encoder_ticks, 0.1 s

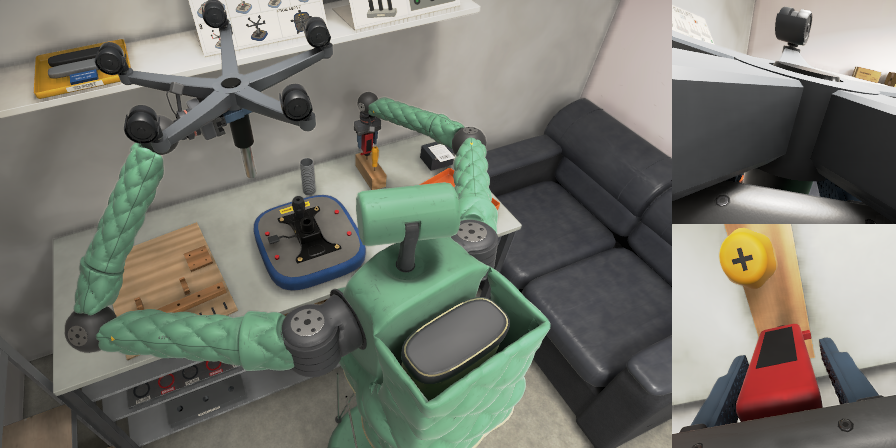R joints 81 47 -88 62 -93 83 -155, 961 -526 944, -1 0 -100, 17 98 0, 64. L joints 81 54 -32 121 142 -44 -18, 531 144 1632, -4 -100 7, -100 4 0, 49. Torso joints 729. Base. Camera -407 455 2251, 58 -34 -74, -53 -85 -3
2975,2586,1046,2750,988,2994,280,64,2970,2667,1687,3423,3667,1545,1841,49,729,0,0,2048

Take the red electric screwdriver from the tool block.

2974,2588,1047,2753,988,2990,281,64,2976,2665,1685,3420,3666,1543,1845,40,730,0,0,2048
